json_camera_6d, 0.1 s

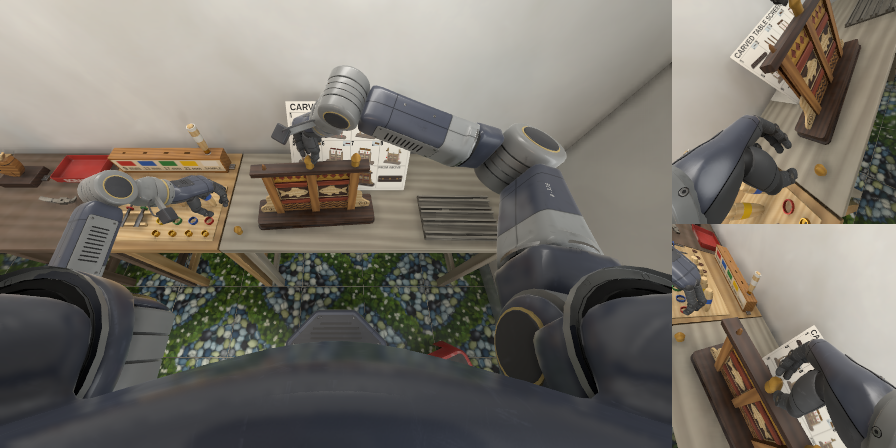R -68 -173 564, -2 45 89, -55 -75 36, 21, tips 12 28 124, 23 64 126, 6 65 126, -10 40 58, -22 41 52. L -345 -48 645, 3 45 89, -58 74 -34, 30, tips 15 -25 124, 24 -69 126, 6 -70 125, -10 -41 65, -22 -40 58. Base. Head 0 62. Camera 707, 0 -47 -88
{"right": {"position": [-0.068, -0.173, 0.564], "rotation": [-0.832, 0.486, -0.267, -0.554, -0.749, 0.364], "gripper": 0.021, "thumb": [0.012, 0.028, 0.124], "index": [0.023, 0.064, 0.126], "middle": [0.006, 0.065, 0.126], "ring": [-0.010, 0.040, 0.058], "little": [-0.022, 0.041, 0.052]}, "left": {"position": [-0.345, -0.048, 0.645], "rotation": [0.812, 0.510, -0.285, -0.583, 0.736, -0.345], "gripper": 0.030, "thumb": [0.015, -0.025, 0.124], "index": [0.024, -0.069, 0.126], "middle": [0.006, -0.070, 0.125], "ring": [-0.010, -0.041, 0.065], "little": [-0.022, -0.040, 0.058]}, "base": [0.000, 0.000, 0.000], "head": [0.000, 1.083]}

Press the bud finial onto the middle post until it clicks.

{"right": {"position": [-0.056, -0.184, 0.539], "rotation": [-0.817, 0.505, -0.277, -0.576, -0.735, 0.359], "gripper": 0.032, "thumb": [0.014, 0.023, 0.124], "index": [0.023, 0.071, 0.125], "middle": [0.006, 0.070, 0.125], "ring": [-0.010, 0.041, 0.063], "little": [-0.021, 0.039, 0.055]}, "left": {"position": [-0.340, -0.024, 0.689], "rotation": [0.881, 0.416, -0.225, -0.473, 0.789, -0.392], "gripper": 0.031, "thumb": [0.015, -0.024, 0.124], "index": [0.024, -0.069, 0.126], "middle": [0.006, -0.070, 0.125], "ring": [-0.010, -0.040, 0.066], "little": [-0.022, -0.039, 0.059]}, "base": [0.000, 0.000, 0.000], "head": [-0.001, 1.082]}
